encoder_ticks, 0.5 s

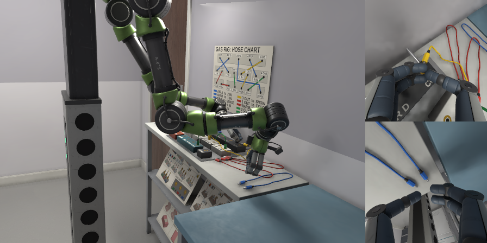R joints 29 6 93 35 -111 103, 414 -360 911, -29 1 -96, -44 -89 12, 16, tips 0 -17 129, 12 15 130, -12 16 131. L joints -7 24 54 65 -90 29, 620 -22 902, 35 -60 -72, -72 -66 21, 0, tips 0 6 128, 12 -7 130, -12 -4 130. Torso joints 744. Base. Camera -215 -1118 1334, 41 88 -24, 91 -42 3
2381,2113,3111,2448,787,3219,16,0,-17,129,12,15,130,-12,16,131,1971,2322,2657,2786,1027,2384,0,0,6,128,12,-7,130,-12,-4,130,744,0,0,2048

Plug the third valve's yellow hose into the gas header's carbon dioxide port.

2368,2010,3337,2611,930,3291,16,0,-16,129,12,15,131,-12,15,131,1975,2309,2701,2785,1010,2410,18,0,19,129,12,-17,130,-12,-17,130,744,0,0,2048
